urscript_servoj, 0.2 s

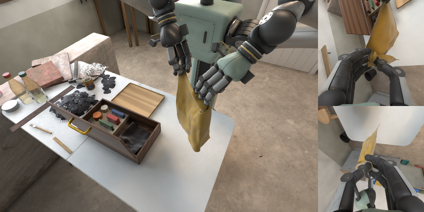R joints 124 13 -82 96 -67 21 -3, 476 154 377, 20 53 -83, -94 -13 -31, 0, tips 0 -8 145, 23 -5 144, 0 10 149, -23 -1 144. L joints 153 70 -117 119 -68 23 130, 524 275 364, 52 -37 -77, -77 18 -61, 6, tips 0 13 144, 23 -8 145, 0 -11 147, -23 -6 146. Torso joints 584. Base. Camera 885 418 729, -49 -46 -74, -64 77 -4
servoj([2.1579, 0.2238, -1.4228, 1.6824, -1.1650, 0.3706, -0.0587]) # right
rq_move(255) # right
set_thumb([0.000, -0.008, 0.145]) # right
set_index([0.023, -0.005, 0.144]) # right
set_middle([0.000, 0.010, 0.149]) # right
set_ring([-0.023, -0.001, 0.144]) # right
servoj([2.6772, 1.2147, -2.0504, 2.0709, -1.1883, 0.3982, 2.2743]) # left
rq_move(243) # left
set_thumb([0.000, 0.013, 0.144]) # left
set_index([0.023, -0.008, 0.145]) # left
set_middle([0.000, -0.011, 0.147]) # left
set_ring([-0.023, -0.006, 0.146]) # left
set_torso([0.584])
set_base([0.000, 0.000, 0.0000])

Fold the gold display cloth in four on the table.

servoj([2.2594, 0.1448, -1.4942, 1.5439, -1.2245, 0.5290, -0.1487]) # right
set_thumb([0.000, 0.004, 0.140]) # right
set_middle([0.000, -0.002, 0.144]) # right
set_ring([-0.023, 0.000, 0.144]) # right
servoj([2.6435, 1.2815, -2.0271, 2.0897, -1.1664, 0.3937, 2.2955]) # left
rq_move(177) # left
set_thumb([0.000, 0.029, 0.145]) # left
set_index([0.023, -0.024, 0.147]) # left
set_middle([0.000, -0.027, 0.146]) # left
set_ring([-0.023, -0.025, 0.147]) # left
